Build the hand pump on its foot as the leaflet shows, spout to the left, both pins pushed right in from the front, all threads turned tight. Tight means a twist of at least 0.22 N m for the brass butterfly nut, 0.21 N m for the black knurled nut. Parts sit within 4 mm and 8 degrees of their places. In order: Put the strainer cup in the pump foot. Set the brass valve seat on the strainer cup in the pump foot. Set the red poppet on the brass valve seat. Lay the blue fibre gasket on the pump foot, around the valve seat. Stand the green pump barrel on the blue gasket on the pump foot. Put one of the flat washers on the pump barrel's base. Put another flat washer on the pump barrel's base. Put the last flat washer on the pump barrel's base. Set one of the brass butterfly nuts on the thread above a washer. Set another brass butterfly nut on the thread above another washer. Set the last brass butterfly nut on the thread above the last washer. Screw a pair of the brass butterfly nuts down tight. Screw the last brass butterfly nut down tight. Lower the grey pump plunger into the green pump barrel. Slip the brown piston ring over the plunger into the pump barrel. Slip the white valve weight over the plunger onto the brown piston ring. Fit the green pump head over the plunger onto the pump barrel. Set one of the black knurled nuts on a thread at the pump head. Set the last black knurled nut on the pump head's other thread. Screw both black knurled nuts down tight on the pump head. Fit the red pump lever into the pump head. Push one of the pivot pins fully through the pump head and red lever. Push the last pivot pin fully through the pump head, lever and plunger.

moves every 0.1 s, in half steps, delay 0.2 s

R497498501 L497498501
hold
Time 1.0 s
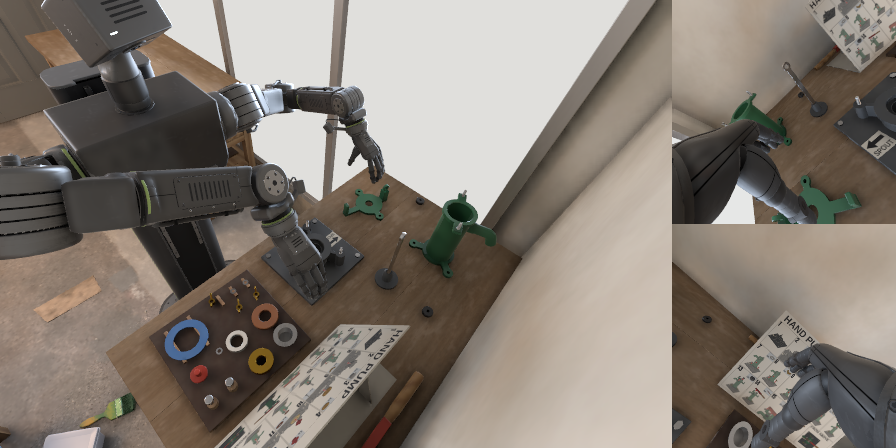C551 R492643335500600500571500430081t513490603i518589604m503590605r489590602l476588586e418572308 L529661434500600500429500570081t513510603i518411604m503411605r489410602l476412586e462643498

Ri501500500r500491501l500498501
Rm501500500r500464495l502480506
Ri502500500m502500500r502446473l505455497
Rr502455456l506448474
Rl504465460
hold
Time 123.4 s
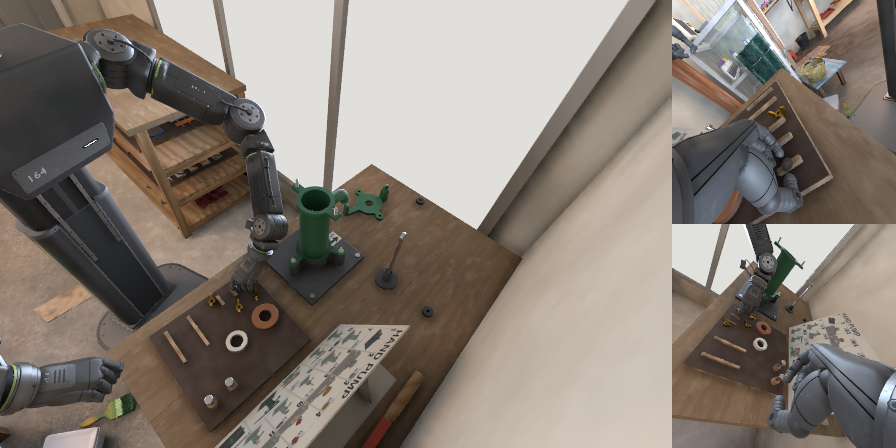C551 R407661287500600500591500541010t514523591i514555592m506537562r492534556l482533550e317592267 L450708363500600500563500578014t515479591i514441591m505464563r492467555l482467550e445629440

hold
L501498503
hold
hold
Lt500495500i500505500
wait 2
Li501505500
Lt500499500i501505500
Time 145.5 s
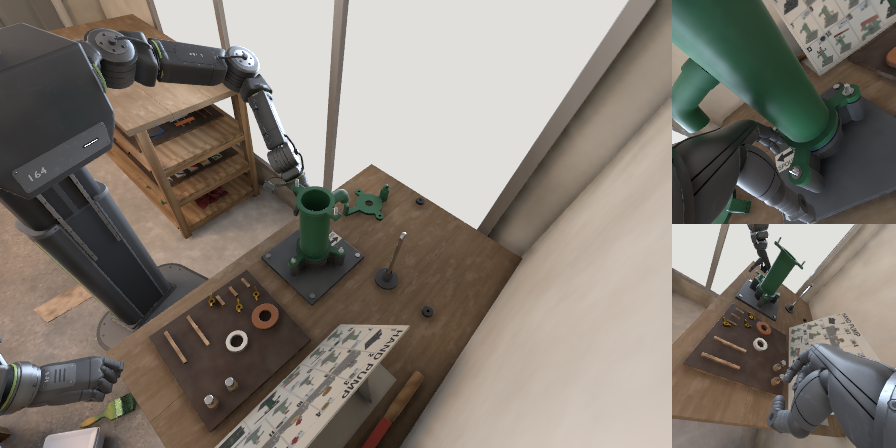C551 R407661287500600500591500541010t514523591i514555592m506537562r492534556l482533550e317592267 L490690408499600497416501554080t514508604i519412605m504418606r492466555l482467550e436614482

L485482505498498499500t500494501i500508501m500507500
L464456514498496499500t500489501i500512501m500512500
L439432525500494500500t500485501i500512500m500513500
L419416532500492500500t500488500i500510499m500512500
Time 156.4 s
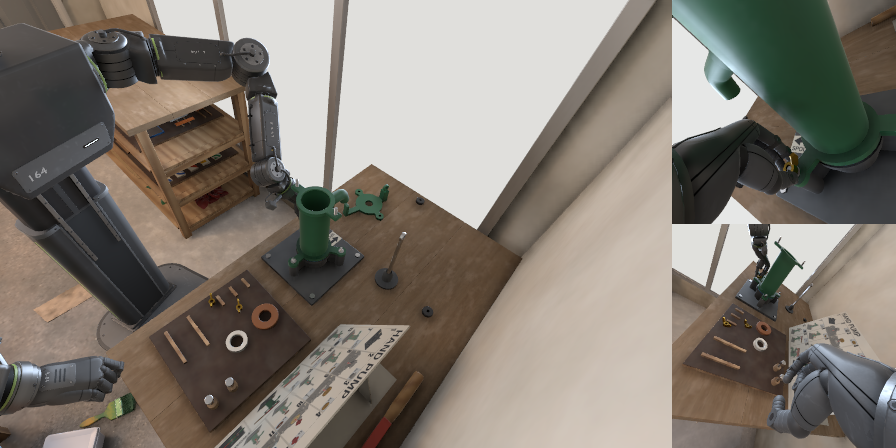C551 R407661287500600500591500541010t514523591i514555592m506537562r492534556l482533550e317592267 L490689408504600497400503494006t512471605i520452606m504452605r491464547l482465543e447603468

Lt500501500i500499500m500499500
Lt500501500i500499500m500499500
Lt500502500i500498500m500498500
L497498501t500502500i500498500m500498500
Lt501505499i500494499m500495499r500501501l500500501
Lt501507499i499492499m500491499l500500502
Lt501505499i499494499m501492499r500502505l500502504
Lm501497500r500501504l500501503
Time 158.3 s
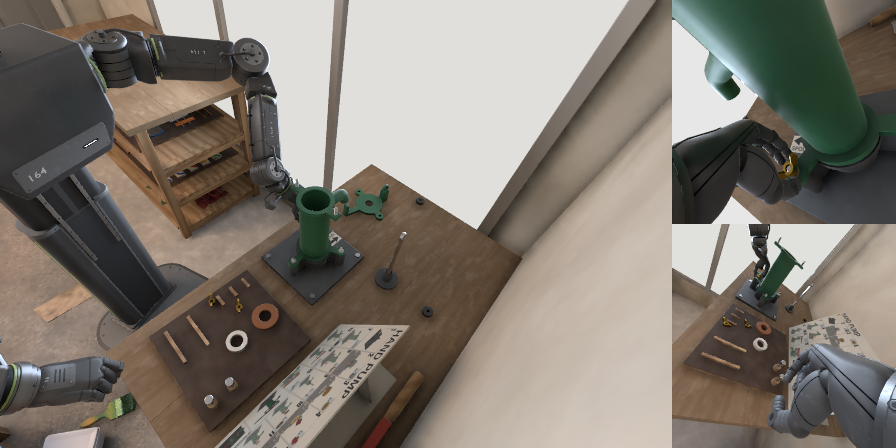C551 R407661287500600500591500541010t514523591i514556593m506537563r492534556l482533550e317592267 L489689408504600497400503494025t512480604i520442605m505442605r491466555l482467550e447603468

Rt499472506i504523505m500546533
Rt498482500i505512500m501543516
Rt498491498i504505499m501525503
Rm501511499
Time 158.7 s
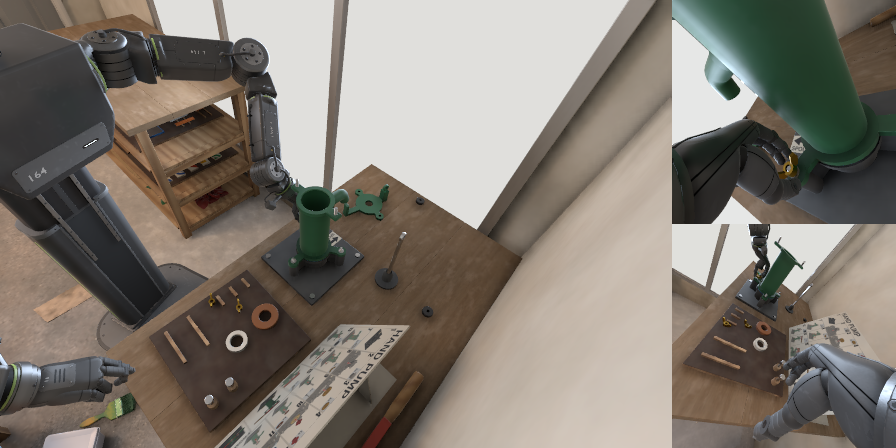C551 R407661287500600500591500541071t514495605i517586605m504572605r492534556l482533550e317592267 L489689408504600497400503494025t512480604i520442605m505442605r491466556l482467550e447603468

hold
L499496502
Rm500501500 L499480502e502484501
L498462503
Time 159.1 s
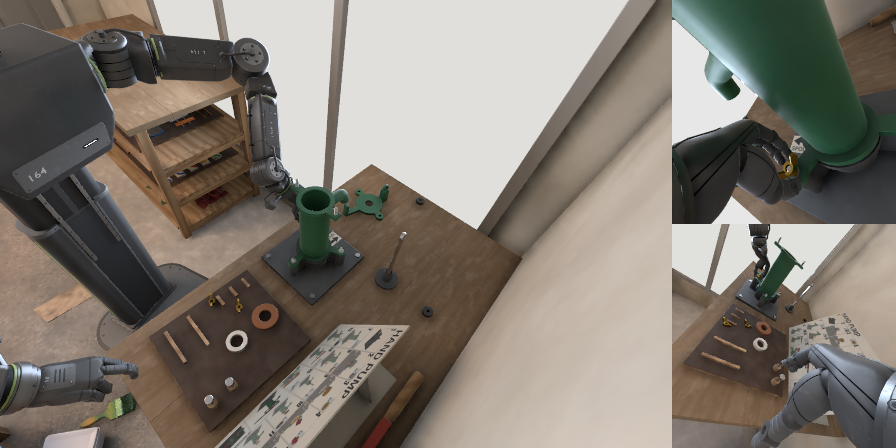C551 R407661287500600500591500541081t513489603i520588605m505589605r492534556l482533550e317592267 L489689408504600497400503494025t512480604i520442605m505442605r491466556l482467550e447603468

L498448511
L498446524500502500500
L499452555500506500500
L501458579502512501500
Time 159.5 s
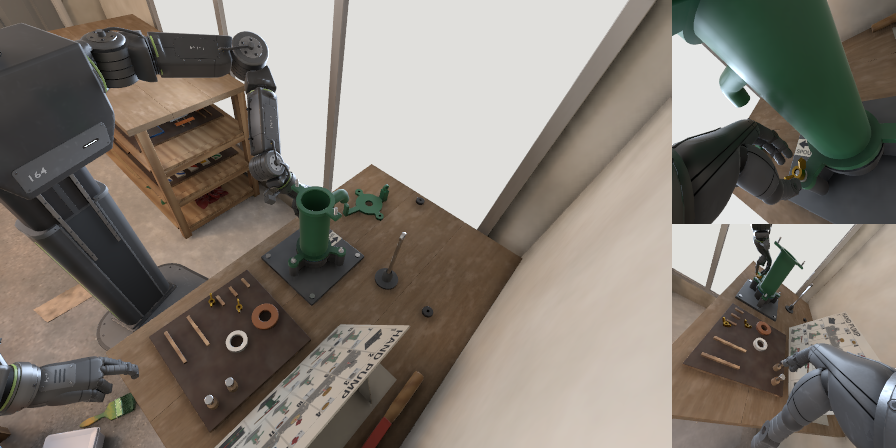C551 R407661287500600500591500541081t513489603i520588605m505590605r492534556l482533550e317592267 L489683408504600497400504494025t512480604i520442605m505442605r491466556l482467550e447600470

L506458577502522501500
L508456558502532501500
L513452530502538501500
L515452511503542502500
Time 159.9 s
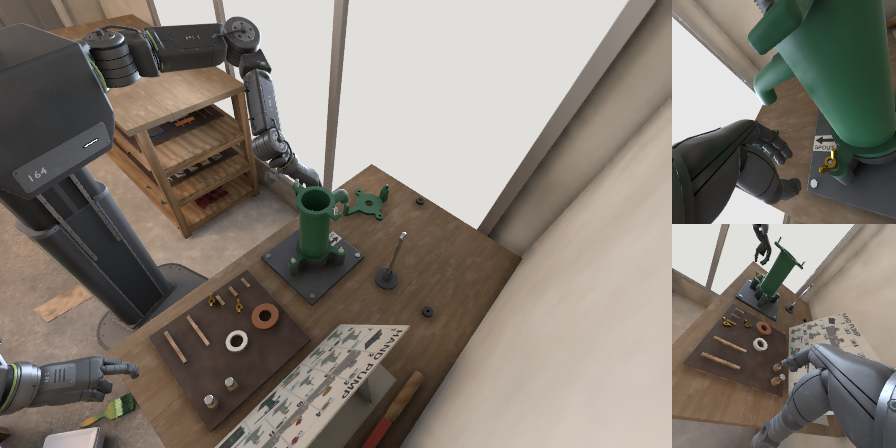C551 R407661287500600500591500541081t513489603i520588605m505590605r492534556l482533550e317592267 L490677418503600497400503500025t512480604i520442605m505442605r491466556l482467550e440596481

L515452502503542502500
L515452497503542502500
L514454499503538502500
L513460498502534501500
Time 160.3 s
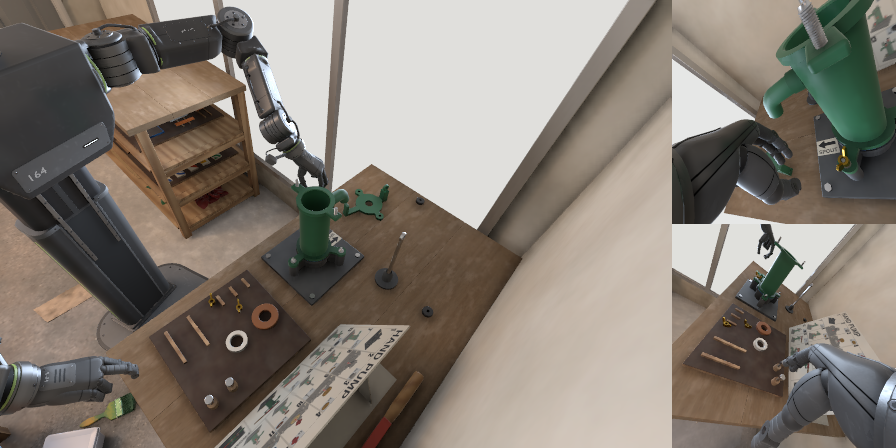C551 R407661287500600500591500541081t513489603i520588605m505590605r492534556l482533550e317592267 L493668422501600499403502526025t512480604i520442605m505442605r491466556l482467550e435593488

L507474500502524501500
L503486499
hold
hold
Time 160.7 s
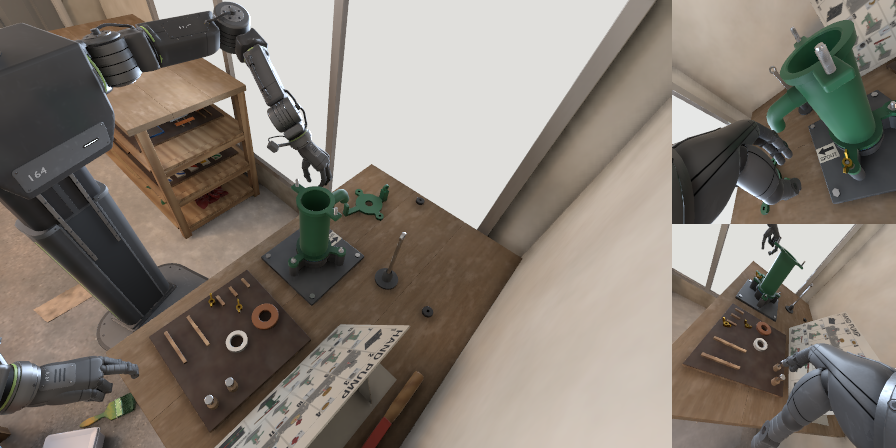C551 R407661287500600500591500541081t513489603i520588605m505590605r492534556l482533550e317592267 L495662422501600500410501543025t512480604i520442605m505442605r491466556l482467550e434591490

hold
B501501501
B505506507
B514515519
B524527534
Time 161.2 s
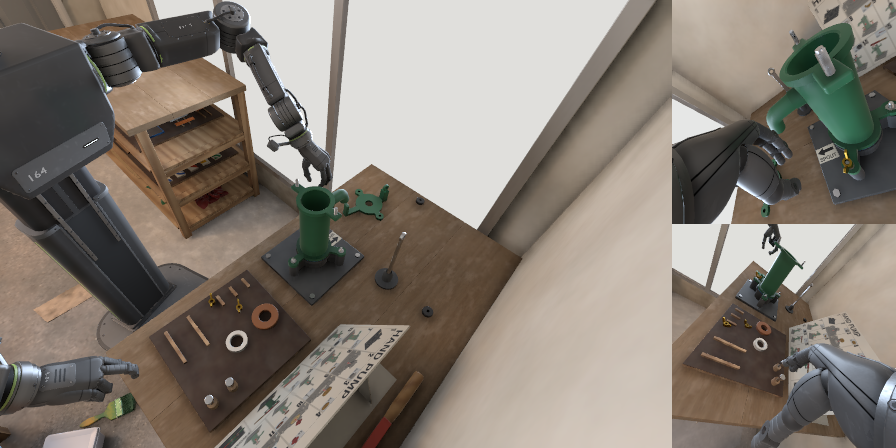C551 R407661287500600500591500542081t513489603i520588605m505590605r492534556l482533550e318592267 L495662422501600500410500544025t512480604i520442605m505442605r491466556l482467550e434590490

B532537545
B537546556
L519514490501500503500 B538551562
L507502492 B539547556
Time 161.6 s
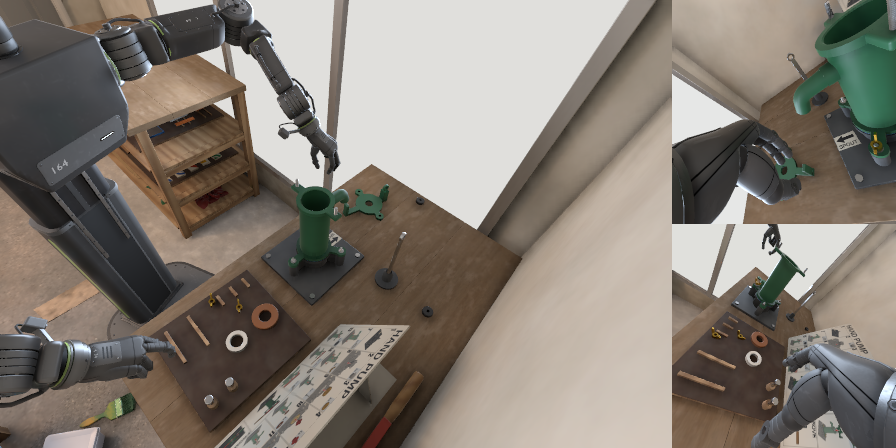C551 R425659298501600500588499548081t513489603i520588605m505590605r492534556l482533550e341591270 L502660439502600500407502537025t512480604i520442605m505442605r491466556l482467550e439590501

B536541550
B530533542
B522524531
B512513518
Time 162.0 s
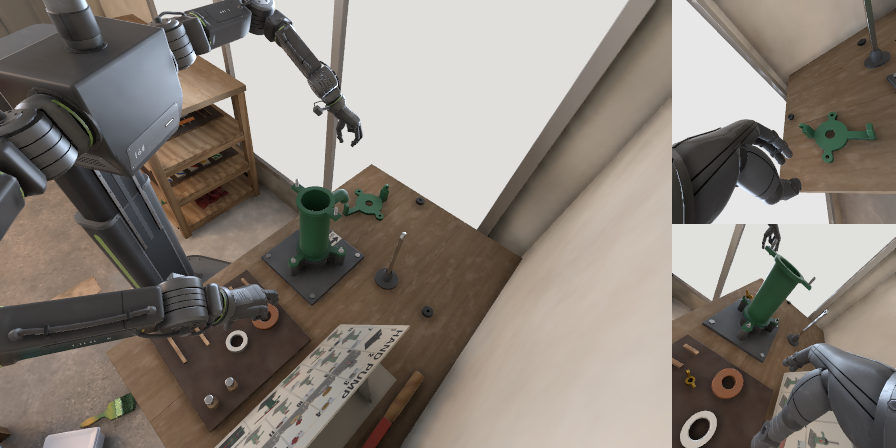C551 R465662322499600500579501561081t513489603i520588605m505590605r492534556l482533550e384592284 L519663473499600500402499522025t512480604i520442605m505442605r491466556l482467550e442591529

hold
hold
hold
hold
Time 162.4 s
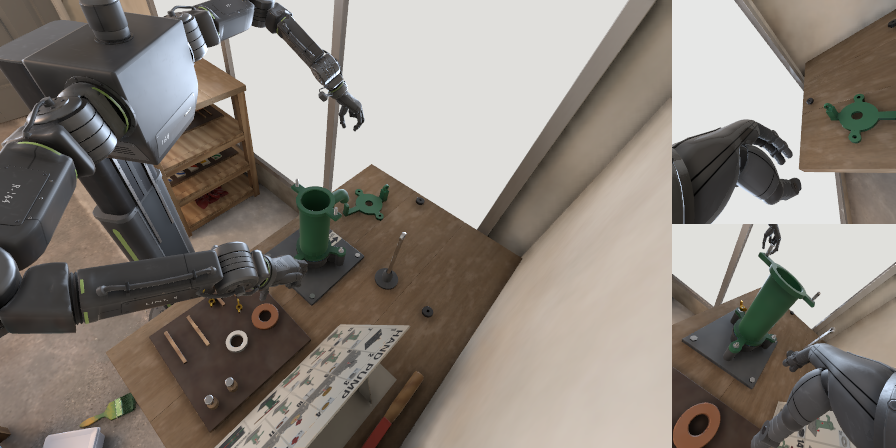C551 R480661338499600500574501567081t513489603i520588605m505590605r492534556l482533550e399592291 L522662493500600500401500514025t512480604i520442605m505442605r491466556l482467550e442590539

hold
hold
hold
hold
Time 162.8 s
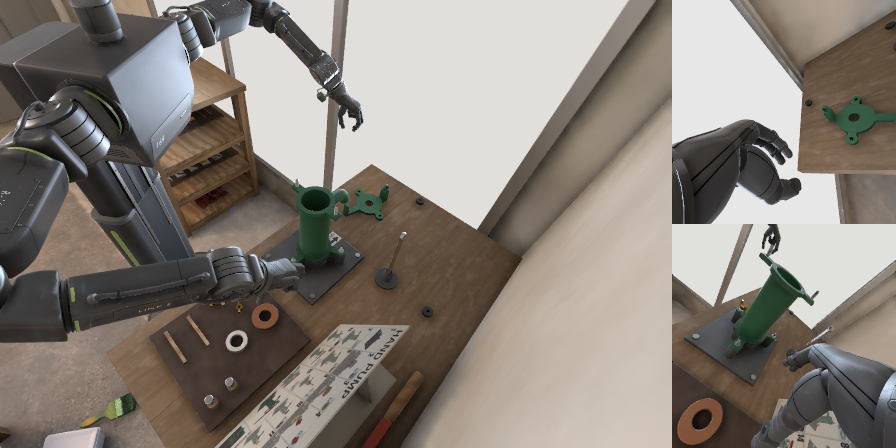C551 R478661336500600500574500567081t513489603i520588605m505590605r492534556l482533550e399592291 L521662491500600500401500514025t512480604i520442605m505442605r491466556l482467550e442590538

hold
R474524506500510500500t500505501i500494500m500494500
R452550511500522500500t500511501i500489500m500488500
R427576518500532500500t500512501i500488500m500488500
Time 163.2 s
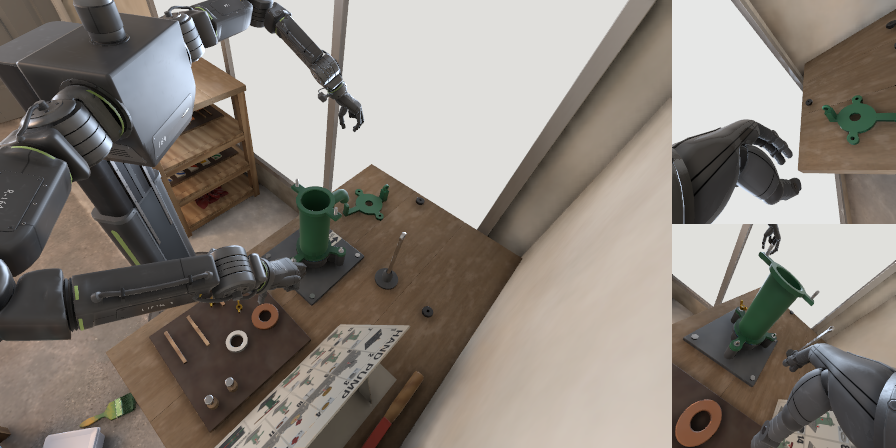C551 R479661337500600500574500567081t513489603i520588605m505590605r492534556l482533550e399592291 L521662492500600500401500514025t512480604i520442605m505442605r491466556l482467550e442590538

R415586520500538500500t500513500i500488500m500488500
R406592522500540500500t500512500i500486500m500488500
R406594522501540498500t500513500i500487500m500488500
R405594524501540498500t500513500i500488500m500488500
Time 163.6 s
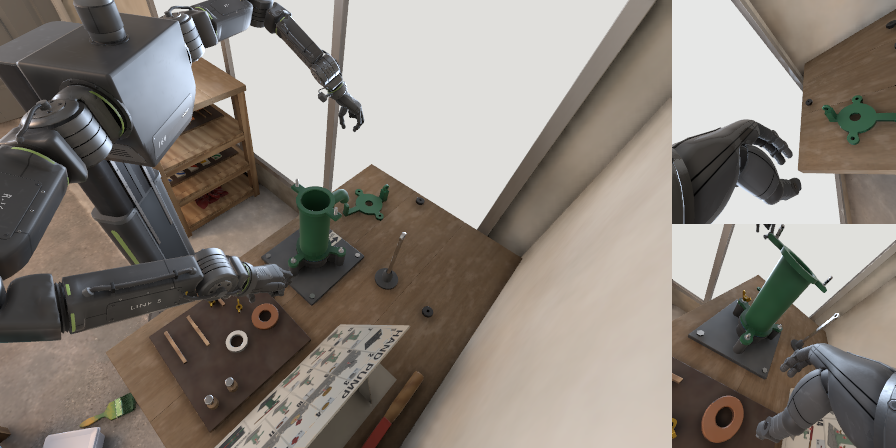C551 R469672339499600500583501555062t513502604i520575605m505577605r492534556l482533550e394595290 L521662492500600500401500514025t512480604i520442605m505442605r491466556l482467550e442590538

R410594524501538498500t500510500i500495500m500490500
R431588520501530498500t500503500i500496500m500495500
R454580512501522498500t500503500m500497500
R475554507t500503500i500497500m500498500
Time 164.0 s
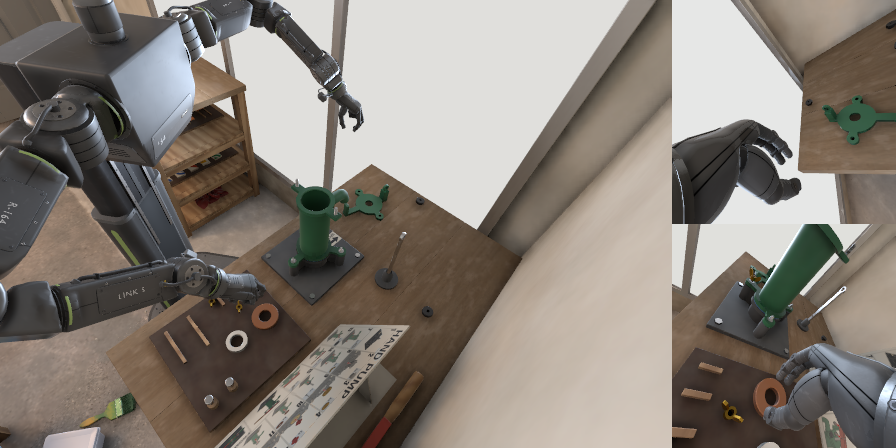C551 R453688342499600500594501534033t513516604i520561605m505563605r492534556l482533550e390599290 L521662492500600500401500514025t512480604i520442605m505442605r491466556l482467550e442590538

R489528503t501515497i499493499m500493498r500500498l500500499
Rt500502500i500499500m500499500r500500499l501500500
Rt500498500i500502500r500500501
Rm500503501r500500501l500500501
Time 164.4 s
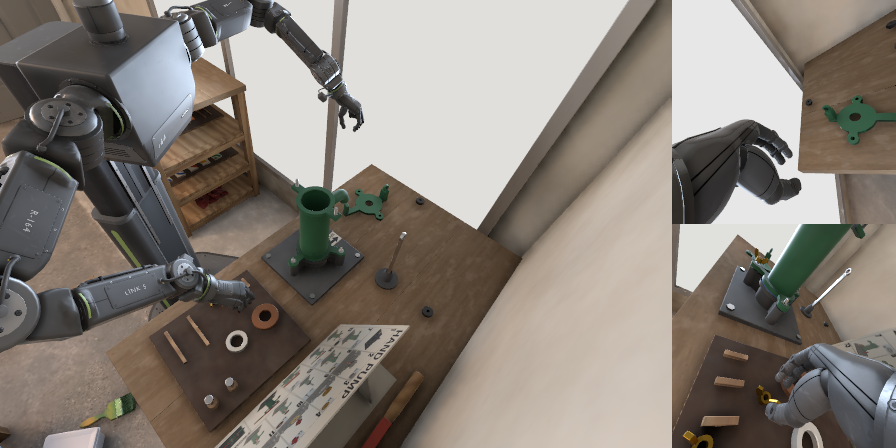C551 R448699344500600500597500525024t513521604i520557605m505558605r492534555l482533550e395604291 L521662492500600500401500514025t512480604i520442605m505442605r491466556l482467550e442590538

hold
hold
hold
R500500500
